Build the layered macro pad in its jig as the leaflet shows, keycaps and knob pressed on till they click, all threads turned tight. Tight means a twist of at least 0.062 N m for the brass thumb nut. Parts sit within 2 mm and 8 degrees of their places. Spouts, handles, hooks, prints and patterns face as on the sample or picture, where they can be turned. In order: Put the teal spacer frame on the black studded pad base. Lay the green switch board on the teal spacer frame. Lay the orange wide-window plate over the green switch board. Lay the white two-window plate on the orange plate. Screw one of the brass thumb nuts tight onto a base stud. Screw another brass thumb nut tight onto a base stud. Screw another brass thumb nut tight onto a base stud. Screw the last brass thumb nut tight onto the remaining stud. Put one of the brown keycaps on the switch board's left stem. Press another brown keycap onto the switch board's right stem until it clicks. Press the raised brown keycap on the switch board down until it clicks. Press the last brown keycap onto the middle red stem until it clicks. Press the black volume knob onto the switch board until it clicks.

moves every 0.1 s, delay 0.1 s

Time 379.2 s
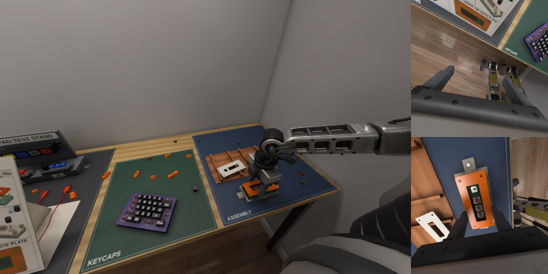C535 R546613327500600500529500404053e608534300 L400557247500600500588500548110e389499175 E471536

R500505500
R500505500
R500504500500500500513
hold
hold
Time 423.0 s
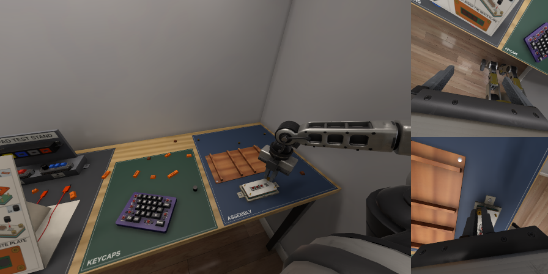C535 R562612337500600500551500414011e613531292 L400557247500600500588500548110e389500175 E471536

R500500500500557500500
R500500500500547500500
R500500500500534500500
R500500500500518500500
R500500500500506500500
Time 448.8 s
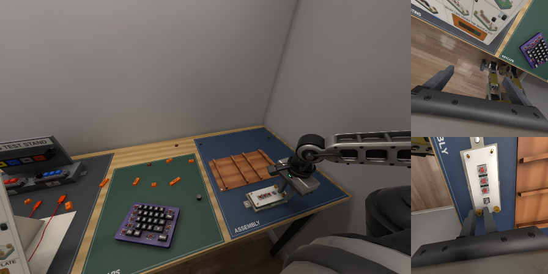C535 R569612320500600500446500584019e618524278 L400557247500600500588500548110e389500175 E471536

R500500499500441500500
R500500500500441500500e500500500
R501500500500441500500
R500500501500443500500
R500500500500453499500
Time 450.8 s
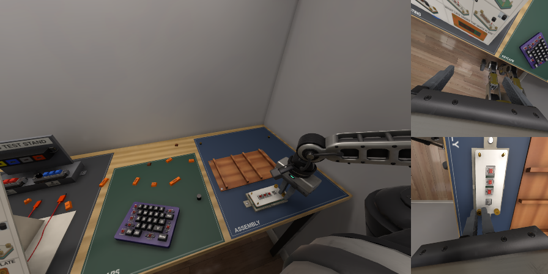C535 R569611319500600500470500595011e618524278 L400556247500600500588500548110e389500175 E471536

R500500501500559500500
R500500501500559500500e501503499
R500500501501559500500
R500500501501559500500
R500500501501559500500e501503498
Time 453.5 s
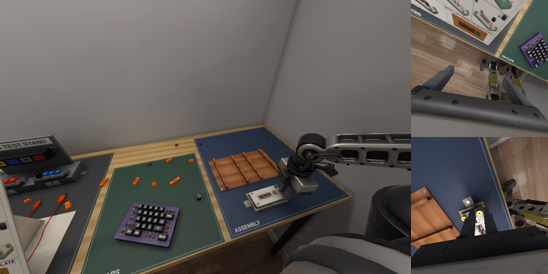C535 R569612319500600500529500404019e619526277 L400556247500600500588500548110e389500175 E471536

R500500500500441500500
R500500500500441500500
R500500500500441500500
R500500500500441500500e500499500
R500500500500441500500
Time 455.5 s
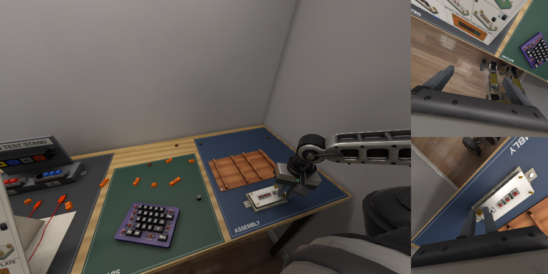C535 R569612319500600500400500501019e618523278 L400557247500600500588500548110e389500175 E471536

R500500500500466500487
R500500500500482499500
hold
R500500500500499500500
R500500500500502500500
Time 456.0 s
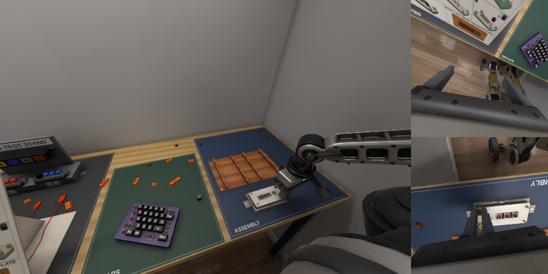C535 R569612319500600500408500460011e618523279 L400557247500600500588500548110e389500175 E471536

R500500500500512500500
R500500500500525500500
R500500500500541500500
R500500500500553500500
R500500500500558500500e501504498
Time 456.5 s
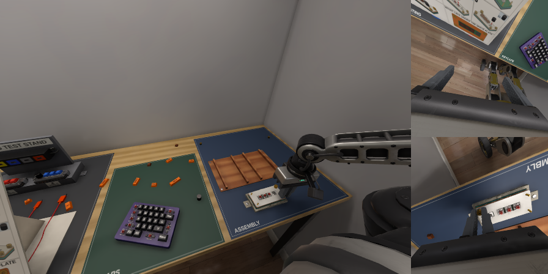C535 R569612319500600500400500506011e618523279 L400557247500600500588500548110e389500175 E471536

R500500500500559500500
R500500500500559500500
R500500500500559500500
R500500500500559500500e501503498
R500500500500559500500
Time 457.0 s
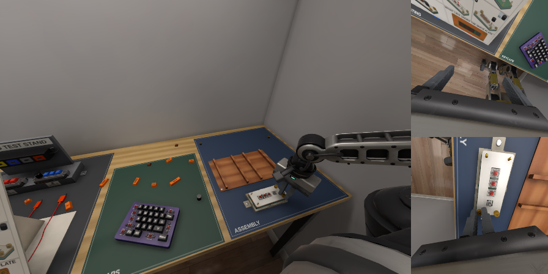C535 R569612319500600500460500592011e618524278 L400557247500600500588500548110e389500175 E471536

R500500500500559500500
R500500500500559500500
R500500500500559500500
R500500500500559500500e502504497
R500500500500559500500
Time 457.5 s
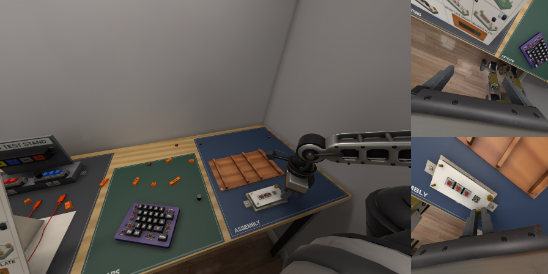C535 R569612319500600500564500577011e618525277 L400556247500600500588500548110e389500175 E471536

R500500500500559500500
R500500500500559500500
R500500500500559500500
R500500500500559500500e502504497
R500500500500559500500
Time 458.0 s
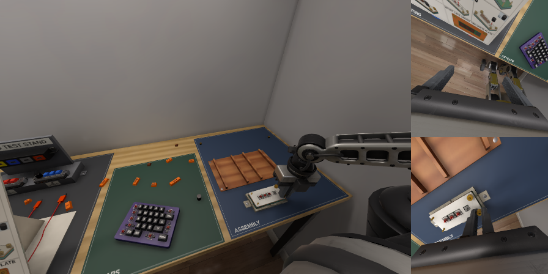C535 R569612319500600500598500478011e619526277 L400556247500600500588500548110e389500175 E471536

R500500500500559500500
R500500500500559500500
R499500500500559500500
R499500500500557500500e501503499
R500500500500547500500
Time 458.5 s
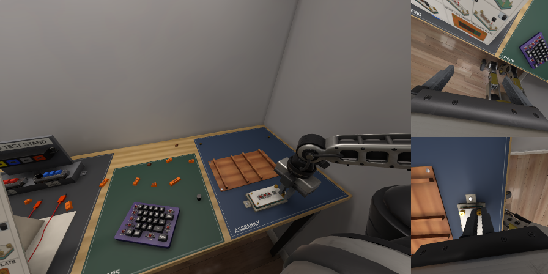C535 R569612319500600500524500403011e619527277 L400557247500600500588500548110e389500175 E471536

R500500500500534500510
R500500500500518500508
R500500500500506500500
hold
hold
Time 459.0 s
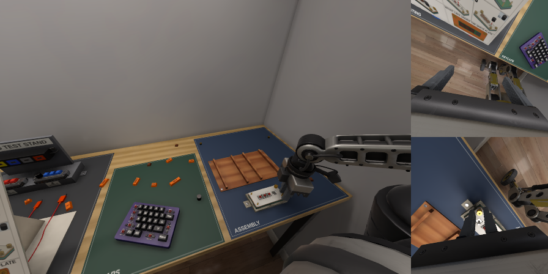C535 R569612319500600500482500402019e619527277 L400557247500600500588500548110e389500175 E471536

hold
R500500500500488500500
R500500500500473500500
R500500500500458500500
R500499500500448500500e500499500
R500499500500443500500
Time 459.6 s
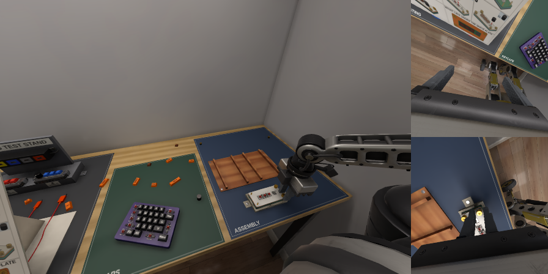C535 R569612319500600500529500404019e619526277 L400557247500600500588500548110e389500175 E471536

R500500500500441500500
R500501500500441500500e501499499
R500500501500441500500
R500500500500441500500
R500500500500441500500
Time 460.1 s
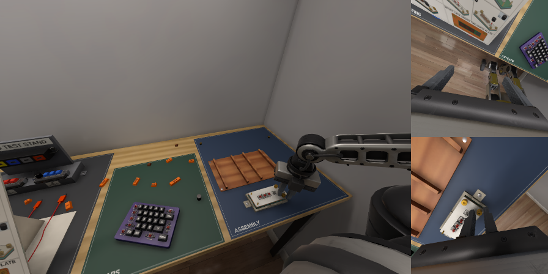C535 R569612320500600500598500482019e618525277 L400557247500600500588500548110e389500175 E471536

R500500500500441500500e500499500
R500500500500441500500
R500500500500441500500
R500500500500441500500e500499500
R500500500500441500500
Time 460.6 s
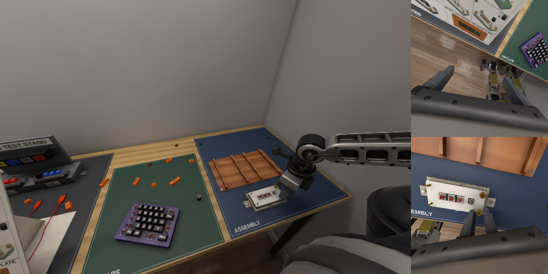C535 R569612319500600500561500580019e618525278 L400557247500600500588500548110e389500175 E471536

R500500500500441500500
R500500500500441500500e500499500
R500500500500441500500
R501500500500441500500
R500500500500441500500
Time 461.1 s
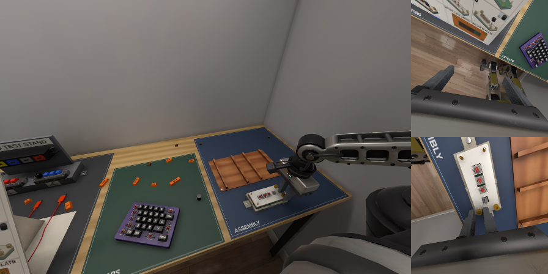C535 R569612319500600500456500590019e618523278 L400557247500600500588500548110e389500175 E471536

R500500500500441500500e500500500
R500500500500441500500
R500500500500441500500
R500500500500443499500
R500500500500453500500e500501500
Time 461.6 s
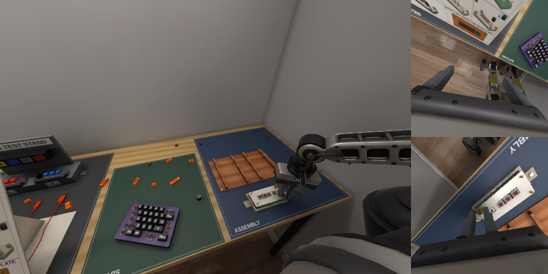C535 R569612319500600500400500502019e618522279 L400557247500600500588500548110e389500175 E471536

R500500500500466500487
R500500500500482500500
R500500500500494500500
R500500500500499500500
R500500500500502500500
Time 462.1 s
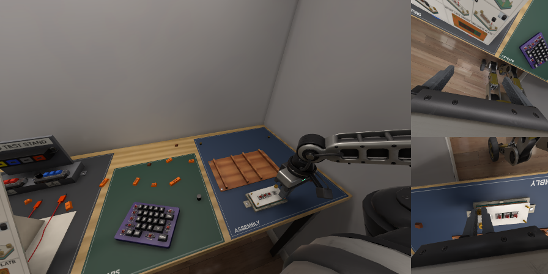C535 R569612319500600500408500460011e618523278 L400557247500600500588500548110e389500175 E471536

R500500500500512500500
R500500500500525500500
R500500500500541500500
R500500500500553500500
R500500500500558500500e501505498
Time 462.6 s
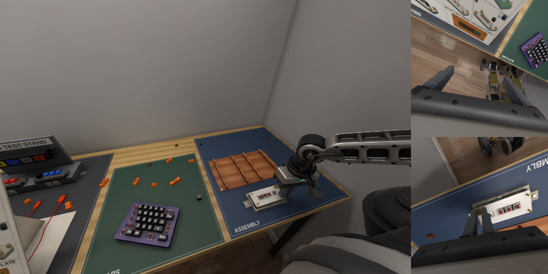C535 R569612319500600500400500506011e618523278 L400557247500600500588500548110e389500175 E471536

R500500500500559500500
R500500500500559500500
R500500500500559500500
R500500500500559500500
R500500500500559500500
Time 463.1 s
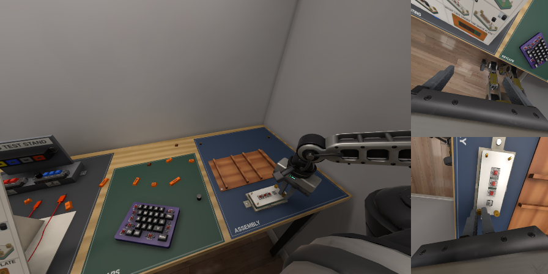C535 R569612319500600500460500592011e618524278 L400556247500600500588500548110e389500175 E471536

R500500500500559500500e502504497
R500500500500559500500
R500500500500559500500
R500500500500559501500
R500500500500559500500
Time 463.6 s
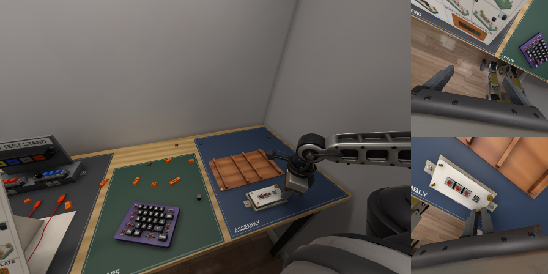C535 R569612319500600500564500577011e618524278 L400556247500600500588500548110e389500175 E471536

R500500500500559500500e500503500
R500500500500559500500
R500500500500559500500
R500500500500559500500e501503498
R500500500500559500500
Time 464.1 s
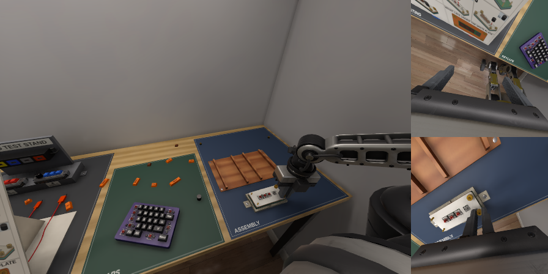C535 R569612319500600500598500478011e619526277 L400557247500600500588500548110e389500175 E471536

R500500500500559500500
R500500500500559500500
R500500500500559500500e502503497
R500500500500557500500
R500500500500547500500
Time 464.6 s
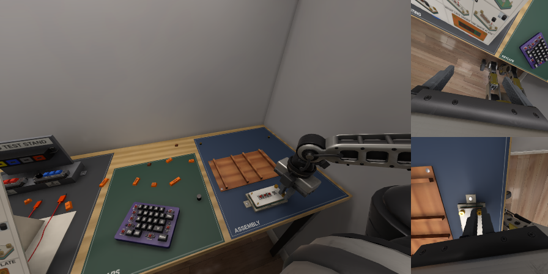C535 R569612319500600500524500403011e619527277 L400556247500600500588500548110e389500175 E471536

R500500500500534500510
R500500500500518500508
R500500500500506500500
hold
hold
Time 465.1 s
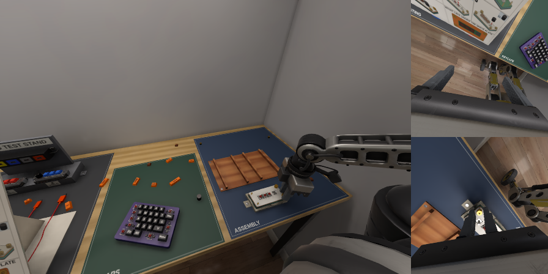C535 R569612320500600500482500402019e619527277 L400556247500600500588500548110e389500175 E471536

hold
R500500500500488500500
R499499500500473500500
R499499500500458500500
R500500500500447500500e500501500
R500500500500443500500
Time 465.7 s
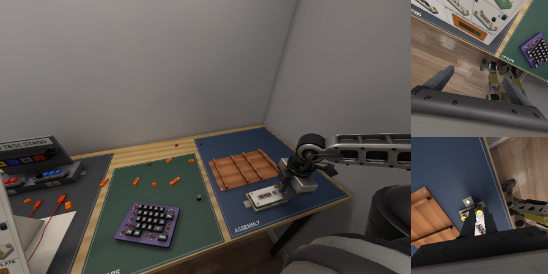C535 R569612319500600500529500404019e619527277 L400556247500600500588500548110e389500175 E471536

R500500500500441500500
R500500500500441500500
R500500500500441500500
R500500500500441500500e500500500
R500500500500441500500
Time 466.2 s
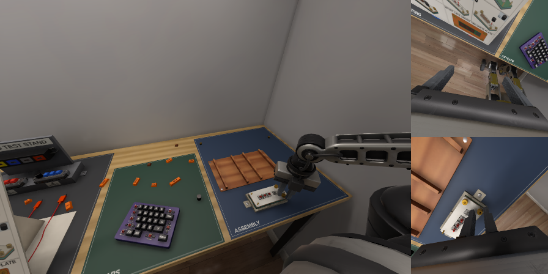C535 R569612320500600500598500482019e618526278 L400557247500600500588500548110e389500175 E471536

R500500500500441500500
R500500500500441500500
R500500500500441500500e500499500
R500500500500441500500
R500500500500441500500
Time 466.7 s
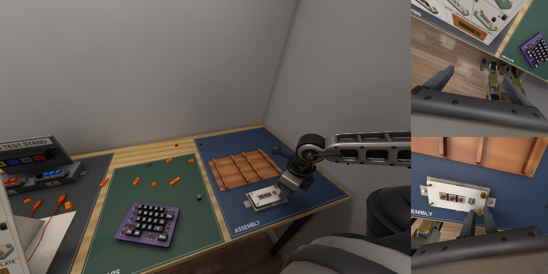C535 R569612320500600500560500580019e618524278 L400556247500600500588500548110e389500175 E471536

R500500500500441500500e500499500
R500500500500441500500
R500500500500441500500
R500500500500441500500
R500500500500441500500e499501501
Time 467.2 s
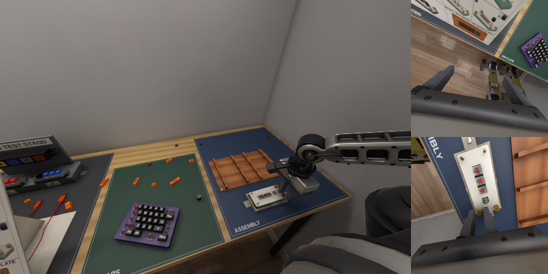C535 R569612319500600500456500590019e618523278 L400557247500600500588500548110e389500175 E471536

R501500500500441500500
R500500500500441500500
R500500500500441500500
R500500500500443500500e500500500
R500500500500453500500
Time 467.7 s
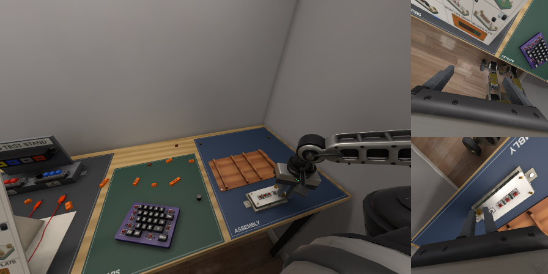C535 R569612319499600500400499501019e618523278 L400557247500600500588500548110e389500175 E471536

R500500500500466499487
R500500500500482499500
R500500500500494500500
hold
R500500500500502500500
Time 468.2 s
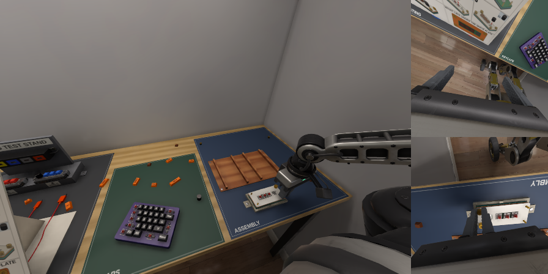C535 R569612319500600500408500460011e618523279 L400557247500600500588500548110e389500175 E471536

R500500500500513500500
R500500500500526500500
R500500500500541500500
R500500500500552500500e501505498
R500500500500557500500
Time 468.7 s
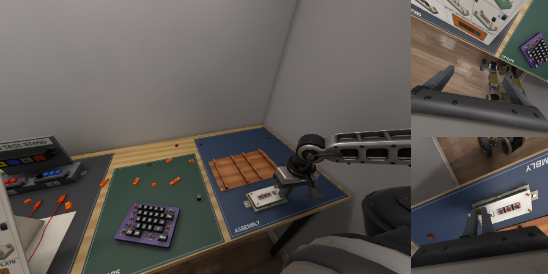C535 R569612319500600500400500506011e618523278 L400557247500600500588500548110e389500175 E471536

R500500500500559500500
R500500500500559500500
R500500500500559500500
R500500501500559500500
R500500501500559500500e501503499
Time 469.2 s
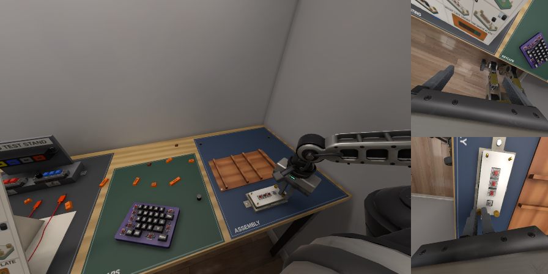C535 R569612319500600500460500592011e618524278 L400557247500600500588500548110e389500175 E471536

R500500500500559500500
R500500500501559500500
R500500500501559500500e501504497
R500500500500559500500
R500500501500559500500
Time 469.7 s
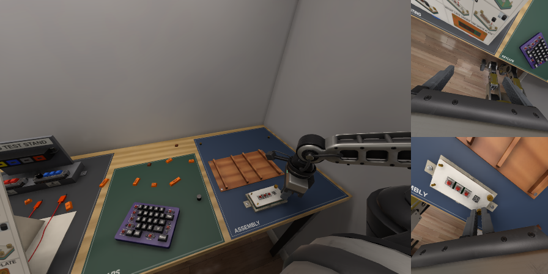C535 R569612319500600500564500577011e618525277 L400557247500600500588500548110e389500175 E471536

R500500500500559500500
R500500500500559500500
R500500500500559500500e501503498
R500500500500559500500
R500500500500559500500
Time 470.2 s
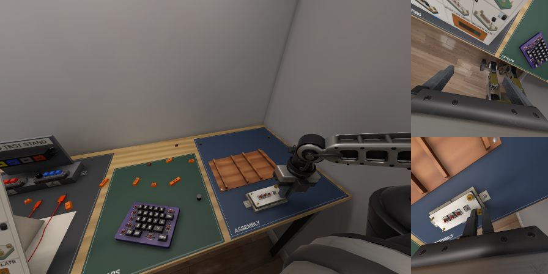C535 R569612319500600500598500478011e619526277 L400557247500600500588500548110e389500175 E471536

R500500500500559500500
R500500500500559500500e501504498
R500500500500559500500
R500500500500557500500
R499500500500547500500
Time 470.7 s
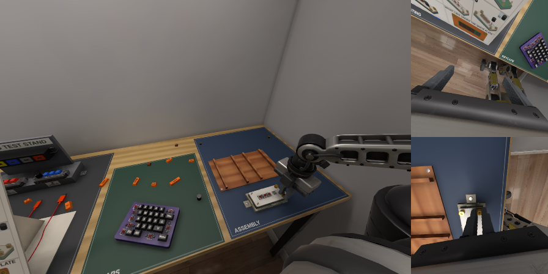C535 R569612319500600500525500403011e619527277 L400556247500600500588500548110e389500175 E471536

R499500500500534500500
R500500500500518500500
R500500500500506500500
hold
hold
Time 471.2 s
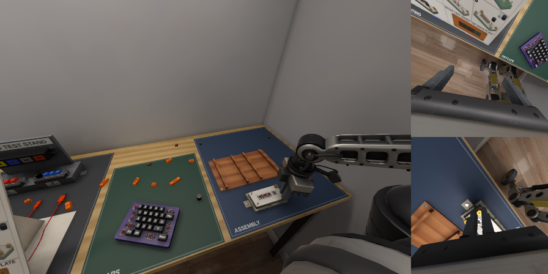C535 R569612319500600500482500402011e619527277 L400556247500600500588500548110e389500175 E471536

R500500500500500500510
R500500500500500500508
hold
hold
hold
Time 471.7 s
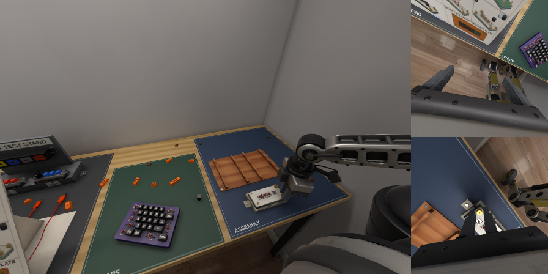C535 R569612319500600500482500402019e619527277 L400556247500600500588500548110e389500175 E471536

hold
R500500501500488500500
R501499501500474500500
R500499500500459500500e501501498
R500500499500447500500
R500500500500442500500
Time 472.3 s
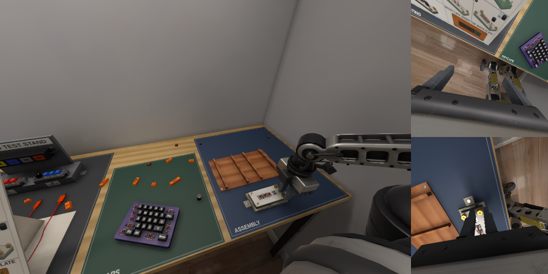C535 R569611320500600500539500408019e619526277 L400556247500600500588500548110e389500175 E471536

R500500500500441500500
R500500500500441500500
R500500500500441500500e501500499
R500500500500441500500
R500500501500441500500
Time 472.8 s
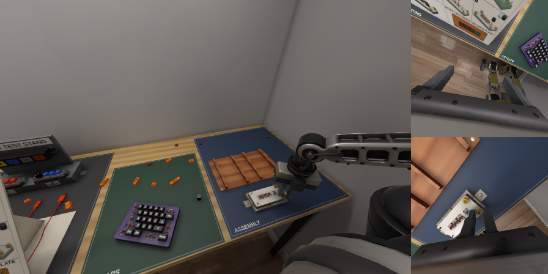C535 R569612320500600500600500493019e619526277 L400556247500600500588500548110e389500175 E471536

R500500500500441500500
R500500500500441500500
R500500500500441500500e500501500
R500500500500441500500
R500500500500441500500
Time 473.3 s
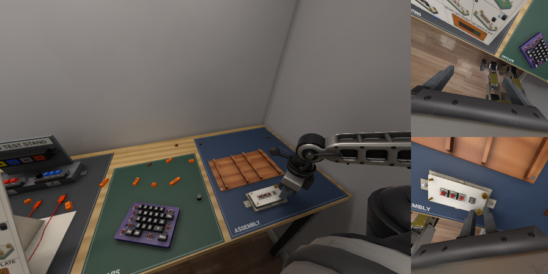C535 R569612320500600500551500586019e618525278 L400556247500600500588500548110e389500175 E471536

R500500500500441500500
R500500500500441500500
R500500500500441500500e500499500
R500500500500441500500
R500500500500441500500
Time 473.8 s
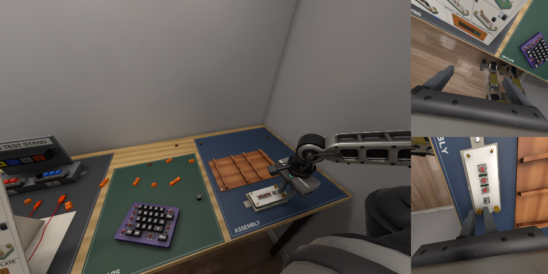C535 R569612320500600500446500584019e618524278 L400557247500600500588500548110e389500175 E471536

R500500500500441500500e500499500
R500500500500441500500
R500500500500441500500
R500500500500443500500
R500500500500453500500e500500500
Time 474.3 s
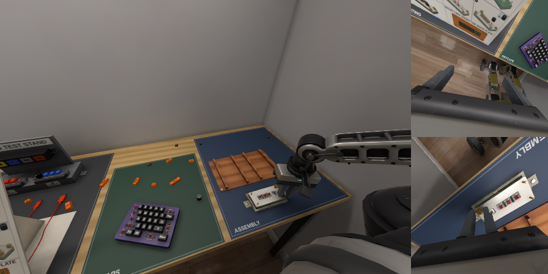C535 R569612320500600500400500491019e618522279 L400557247500600500588500548110e389500175 E471536

R500500500500466499488
R500500500500482500500
R500500500500494500500
hold
R500500500500502500500
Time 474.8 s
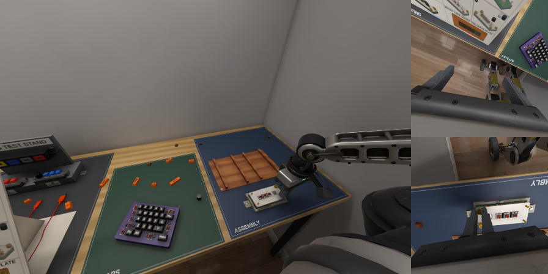C535 R569612320500600500408500460011e618522279 L400556247500600500588500548110e389500175 E471536

R500500500500512500500
R500500500500526500500
R500501500500541500500
R500501500500552500500e501504499
R500500500500558500500
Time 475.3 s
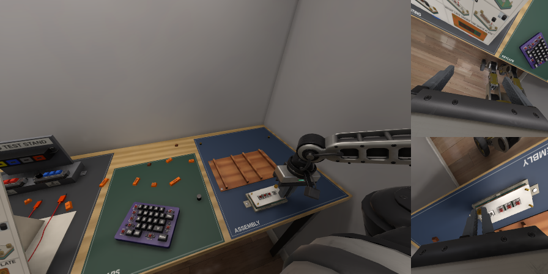C535 R569612320500600500401500516011e618523278 L400557247500600500588500548110e389500175 E471536

R500500500500559500500
R500500500500559500500
R500500500500559500500e501504498
R500500500500559500500
R500500500500559500500
